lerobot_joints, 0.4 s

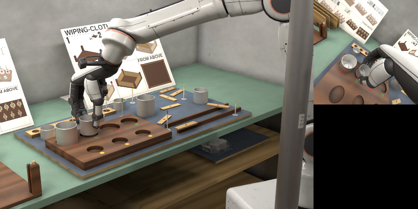R joints -58 11 100 -44 48 43, 439 503 883, -1 2 -100, 93 37 0, 44, tips 21 32 177, 35 96 178, 9 97 178, -15 60 80, -31 59 72. Torso joints 322. Base. Camera -908 773 1413, 89 -32 -34, -34 -94 -1
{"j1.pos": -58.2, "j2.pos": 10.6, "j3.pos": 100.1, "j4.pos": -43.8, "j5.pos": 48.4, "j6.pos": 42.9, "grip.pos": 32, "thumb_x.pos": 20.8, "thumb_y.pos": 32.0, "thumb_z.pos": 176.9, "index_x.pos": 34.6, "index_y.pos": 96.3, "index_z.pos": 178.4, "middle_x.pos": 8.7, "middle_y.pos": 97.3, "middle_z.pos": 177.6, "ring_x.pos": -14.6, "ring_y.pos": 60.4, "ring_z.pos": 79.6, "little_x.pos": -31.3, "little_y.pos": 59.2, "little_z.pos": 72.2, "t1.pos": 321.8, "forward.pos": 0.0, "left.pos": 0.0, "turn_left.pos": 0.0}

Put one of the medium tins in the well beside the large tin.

{"j1.pos": -58.0, "j2.pos": 10.9, "j3.pos": 102.0, "j4.pos": -44.1, "j5.pos": 45.3, "j6.pos": 45.7, "grip.pos": 21, "thumb_x.pos": 22.1, "thumb_y.pos": 44.8, "thumb_z.pos": 174.5, "index_x.pos": 33.3, "index_y.pos": 87.7, "index_z.pos": 176.6, "middle_x.pos": 8.6, "middle_y.pos": 93.4, "middle_z.pos": 176.4, "ring_x.pos": -14.9, "ring_y.pos": 60.8, "ring_z.pos": 79.2, "little_x.pos": -30.6, "little_y.pos": 59.1, "little_z.pos": 72.1, "t1.pos": 321.8, "forward.pos": 0.0, "left.pos": 0.0, "turn_left.pos": 0.0}
